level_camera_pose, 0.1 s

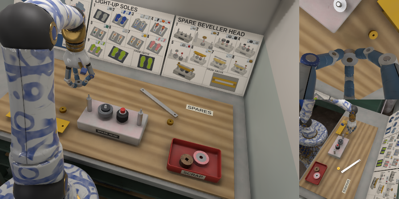R -195 585 697, 0 100 1, -100 0 5, 23, tips 0 -18 146, 17 10 145, -17 10 145. Base. Camera 721, 9 67 73, 99 -13 0
R451646424500600501400500505023t500500500i500500500m500500500 B500500500

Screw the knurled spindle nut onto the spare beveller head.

R461640417499600500405499468008t500515493i481489489m519489489
